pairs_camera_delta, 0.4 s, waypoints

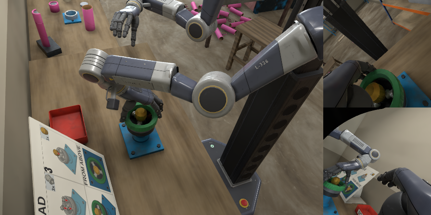R -120 -247 938, -10 99 -1, -19 -3 -98, 96, tips 15 -12 123, 21 106 124, 4 106 125, -13 107 122, -28 104 102. L -66 29 820, -7 66 75, -97 14 -21, 96, tips 15 11 123, 22 -107 123, 4 -107 124, -13 -104 122, -28 -102 103. Base. Camera 761, 6 -66 -75

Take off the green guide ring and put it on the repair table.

R: position x=+1 y=+0 z=+0 thumb thumb_x=+0 thumb_y=+0 thumb_z=+0 index index_x=+0 index_y=+0 index_z=+0 ring ring_x=+0 ring_y=+0 ring_z=+0 | L: position x=+5 y=-1 z=+2 rotation rx=+3.3 ry=-30.9 rz=-35.7 grip=-7 thumb thumb_x=+1 thumb_y=-44 thumb_z=+3 index index_x=-2 index_y=+27 index_z=+6 middle middle_x=+0 middle_y=+16 middle_z=+1 ring ring_x=+1 ring_y=+6 ring_z=+1 little little_x=+0 little_y=+3 little_z=+2 | base forward=+0 left=+0 turn_left=+0.0
